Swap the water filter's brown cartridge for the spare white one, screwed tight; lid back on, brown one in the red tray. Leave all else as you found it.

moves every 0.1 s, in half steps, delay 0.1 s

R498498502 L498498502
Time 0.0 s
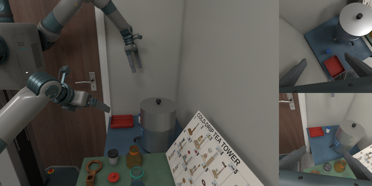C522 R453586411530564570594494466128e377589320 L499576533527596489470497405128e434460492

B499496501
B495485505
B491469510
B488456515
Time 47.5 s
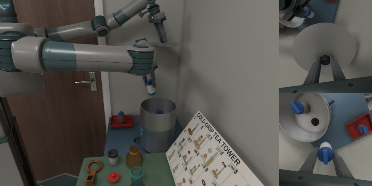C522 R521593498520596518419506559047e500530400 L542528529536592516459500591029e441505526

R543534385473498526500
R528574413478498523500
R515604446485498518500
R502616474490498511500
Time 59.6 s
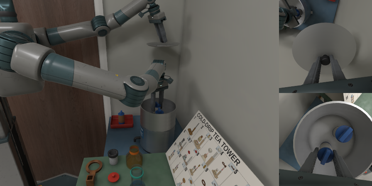C522 R528623476500600500413500450047e494560398 L542528529536592516459500591029e441505526

R498498500500578500500
hold
hold
R496496501500476500500
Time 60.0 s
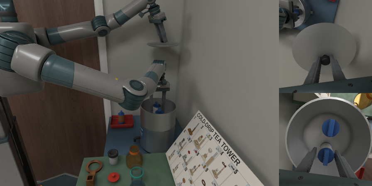C522 R529623476500600500400500491059e493564399 L542529529536592516459500591029e441505526

R496496501500430500500
R498496502498390500500
R498496500498366500500
R498498500500358500500
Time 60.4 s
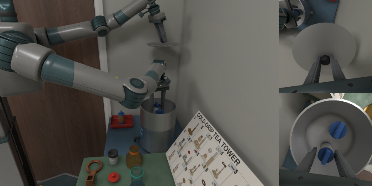C522 R529623476500600500410500456059e493562399 L542529529536592516459500591029e441505527

R496498499500356500500
R496498499500356500500
R496496499500354500500
R498496502500354500500
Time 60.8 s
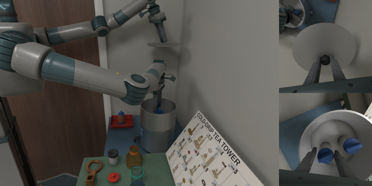C522 R529623476500600500468500405059e495558398 L542529529536592516459500591029e441505527

R498496502500354500500
R496498499500354500500
R496496499502354500500
R496498499500354500500
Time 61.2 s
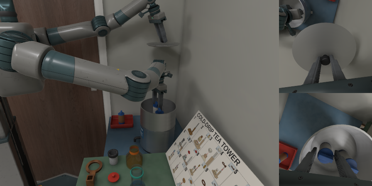C522 R529623476500600500546499411059e496554398 L542529529536592516459500591029e441505527

R498496500500354500500
R498496502500354500500
R498496500500354500500
R496498501500356500500
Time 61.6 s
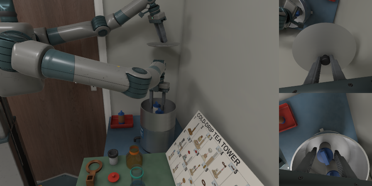C522 R529623476500600500596500471059e497551397 L542529529536592516459500591029e441505527

R498498500500356500500
R496496501500354500500
R496498499500354500500
R496496501500382500500
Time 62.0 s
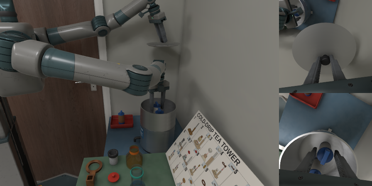C522 R529623476500600500588500548059e498549397 L542529529536592516459500591029e441505527

R498496500500424500500
R496496501
R496498501500488500460
R496498501500498500460
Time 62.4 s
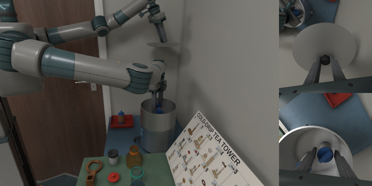C522 R529623476500600500560500580059e498547397 L542529529536592516459500591029e441505527

R496498501500500500460
R498498502500500500490
R498498502500500500490
R498498502500500500490
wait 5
R498498502500542500500
R498498502500584500500
